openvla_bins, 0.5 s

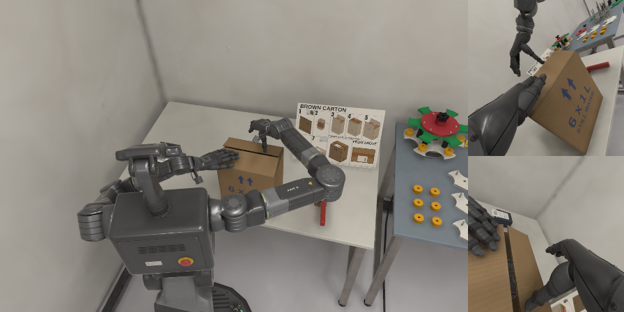R 105 -74 1638, -5 52 85, -52 -74 43, 96, tips 21 -16 121, 21 102 125, 4 107 125, -12 107 121, -28 104 102. L -56 72 1608, 34 50 80, -77 63 -8, 29, tips 56 -104 74, 27 -143 97, 4 -153 103, -17 -143 99, -40 -123 85. Base. Camera 2228, -7 -68 -73

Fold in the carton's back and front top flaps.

123 80 77 129 127 128 255 122 132 130 128 128 128 128 128 128 128 128 128 128 128 128 123 79 77 129 128 127 78 128 128 128 128 128 128 127 127 126 128 126 126 128 128 128 128 128 128
